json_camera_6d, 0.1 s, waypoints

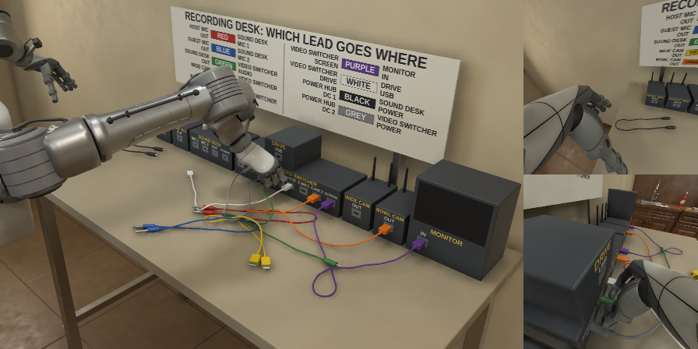R 35 23 1519, 24 63 73, 71 40 -58, 3, tips 18 37 122, 19 64 123, 7 48 68, -12 47 60. L -615 -259 1641, 42 82 39, -6 46 -89, 104, tips 9 10 133, 25 -112 135, 6 -113 135, -11 -113 131. Base. Camera 1609, 0 -89 -45
{"right": {"position": [0.035, 0.023, 1.519], "rotation": [0.658, -0.664, 0.354, 0.712, 0.398, -0.578], "gripper": 0.003, "thumb": [0.018, 0.037, 0.122], "index": [0.019, 0.064, 0.123], "middle": [0.007, 0.048, 0.068], "ring": [-0.012, 0.047, 0.060]}, "left": {"position": [-0.615, -0.259, 1.641], "rotation": [0.905, -0.352, -0.238, -0.057, 0.455, -0.889], "gripper": 0.104, "thumb": [0.009, 0.010, 0.133], "index": [0.025, -0.112, 0.135], "middle": [0.006, -0.113, 0.135], "ring": [-0.011, -0.113, 0.131]}, "base": [0.000, 0.000, 0.000]}

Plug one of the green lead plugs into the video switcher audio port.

{"right": {"position": [0.017, 0.001, 1.491], "rotation": [0.658, -0.665, 0.353, 0.712, 0.398, -0.578], "gripper": 0.003, "thumb": [0.018, 0.037, 0.122], "index": [0.019, 0.064, 0.123], "middle": [0.007, 0.047, 0.072], "ring": [-0.011, 0.045, 0.064]}, "left": {"position": [-0.615, -0.259, 1.641], "rotation": [0.907, -0.344, -0.244, -0.065, 0.458, -0.886], "gripper": 0.104, "thumb": [0.009, 0.010, 0.133], "index": [0.025, -0.112, 0.135], "middle": [0.006, -0.113, 0.135], "ring": [-0.011, -0.113, 0.131]}, "base": [-0.001, 0.000, 0.000]}
